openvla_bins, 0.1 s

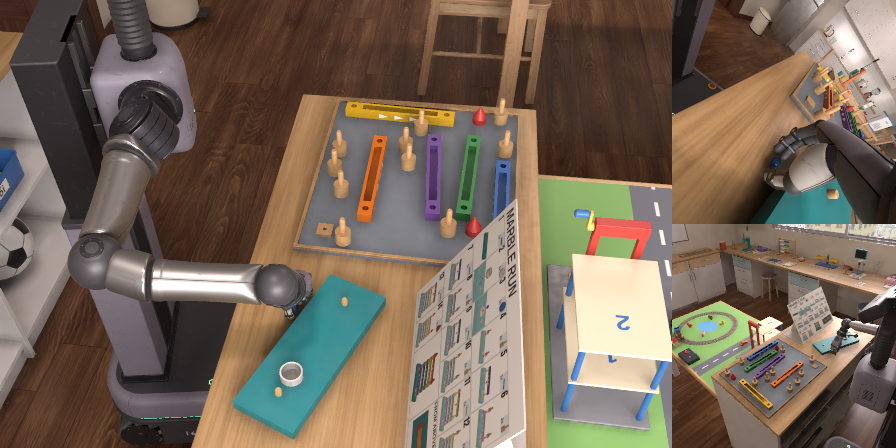R -79 154 1438, 3 71 71, 25 -69 68, 23, tips 13 21 104, 20 57 106, 5 57 105, -9 34 56. Base. Camera 1961, -3 -70 -71

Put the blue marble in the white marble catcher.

128 128 128 128 128 128 24 128 128 128 128 128 128 128 128 128 128 128 128 128 128 128
